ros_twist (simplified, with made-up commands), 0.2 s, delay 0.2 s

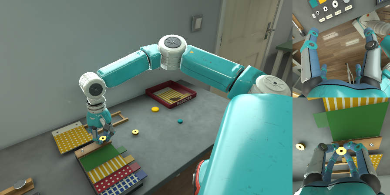R 523 -82 55, 0 0 -100, 97 22 0, 19, tips 0 -16 123, 16 0 123, 0 16 123, -16 0 123. L 429 358 320, 0 0 -100, 0 -100 0, 126, tips 0 73 123, 73 0 123, 0 -73 123, -73 0 123. Base. Camera 118 292 519, 43 -75 -50, -88 -48 -4

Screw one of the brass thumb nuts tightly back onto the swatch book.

right_twist: {linear: {x: 0.003, y: 0.002, z: -0.001}, angular: {x: 0.00, y: 0.01, z: -2.02}}
right_gripper: {position: 0.004}
right_thumb: {thumb_x: 0.000, thumb_y: 0.000, thumb_z: 0.000}
right_index: {index_x: 0.000, index_y: 0.000, index_z: 0.000}
right_middle: {middle_x: 0.000, middle_y: 0.000, middle_z: 0.000}
right_ring: {ring_x: 0.000, ring_y: 0.000, ring_z: 0.000}
left_twist: {linear: {x: 0.000, y: 0.000, z: 0.000}, angular: {x: 0.00, y: 0.00, z: 0.00}}
left_gripper: {position: 0.126}
left_thumb: {thumb_x: 0.000, thumb_y: 0.000, thumb_z: 0.000}
left_index: {index_x: 0.000, index_y: 0.000, index_z: 0.000}
left_middle: {middle_x: 0.000, middle_y: 0.000, middle_z: 0.000}
left_ring: {ring_x: 0.000, ring_y: 0.000, ring_z: 0.000}
cmd_vel: {linear: {x: 0.000, y: 0.000}, angular: {z: 0.00}}
